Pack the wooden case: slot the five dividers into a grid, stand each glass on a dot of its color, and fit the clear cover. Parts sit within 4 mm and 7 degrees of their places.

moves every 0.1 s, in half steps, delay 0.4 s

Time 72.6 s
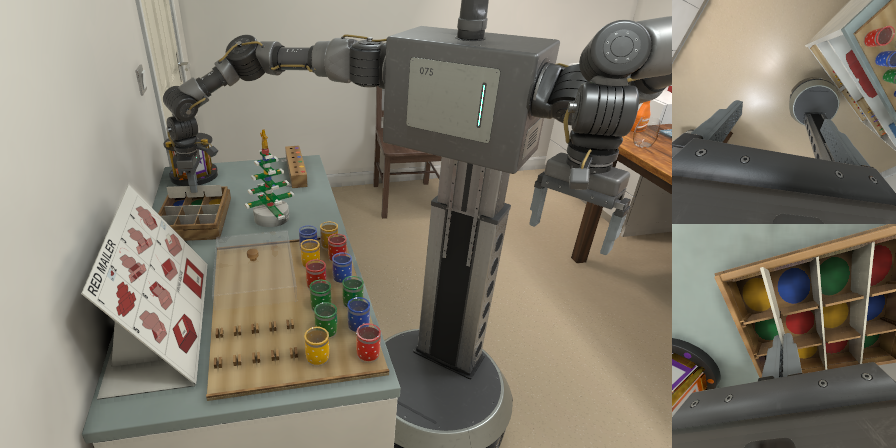C531 R385688605500600500506500400002e436587622 L599618426500600500431500572110e659536431

R502512501
R500510500
R500512500
R500512500
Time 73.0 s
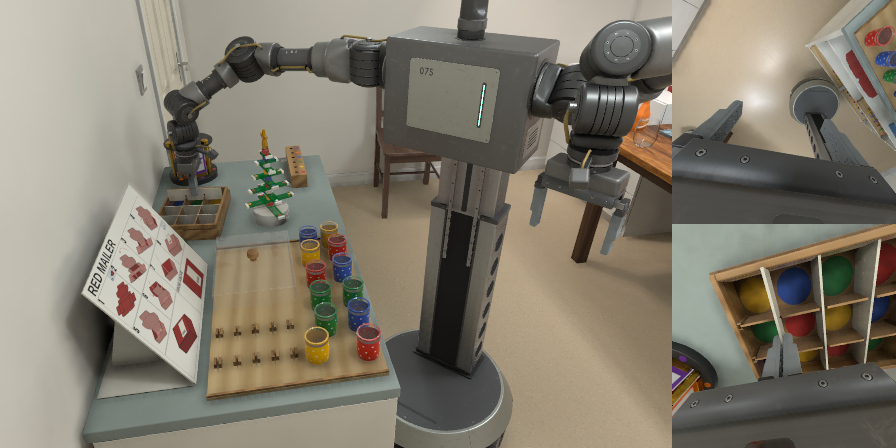C531 R385691605500600500507500400002e435588620 L599618426500600500431500572110e659536431

R502512501
R500512500
R500512500
R500512500
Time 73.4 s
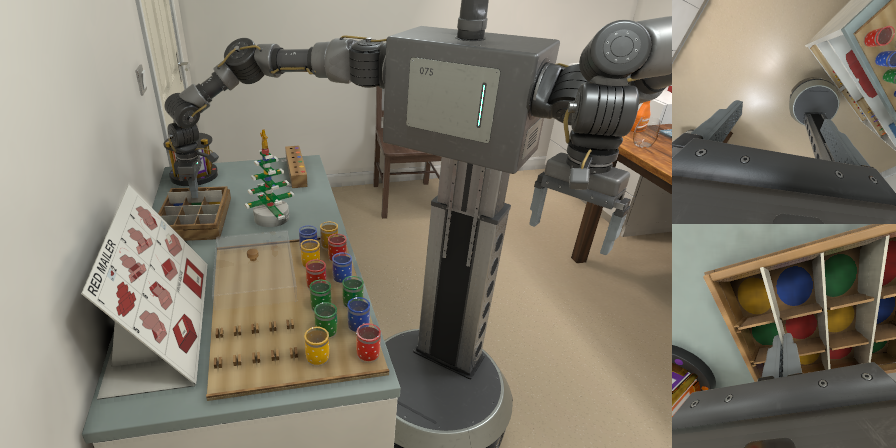C531 R385693605500600500506500400002e435589619 L599618426500600500431500572110e659536431

R500512500
R500512500
R500510500500500500514
hold
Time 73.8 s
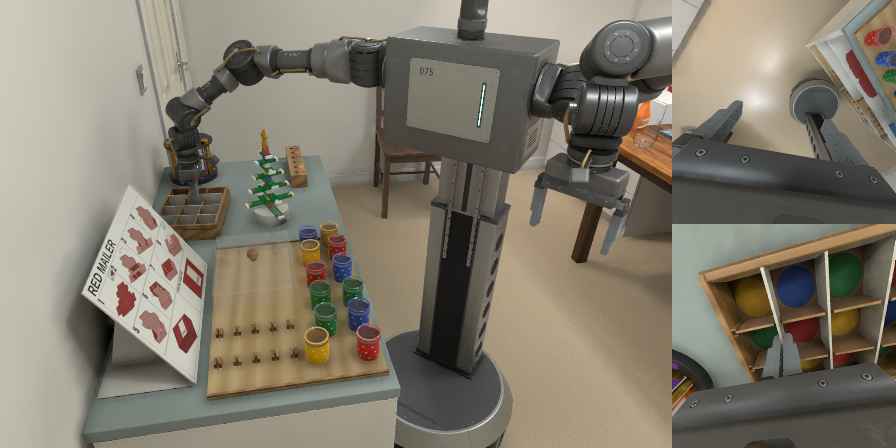C531 R385696605500600500507500400002e435590618 L599618426500600500431500572110e659536431

hold
hold
hold
hold
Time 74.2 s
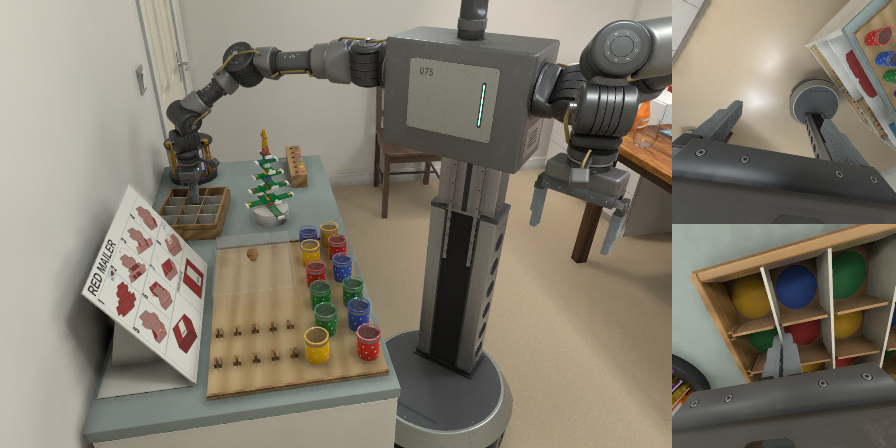C531 R385698605500600500506500400003e434591617 L599618426500600500431500572110e659536431

hold
hold
hold
hold
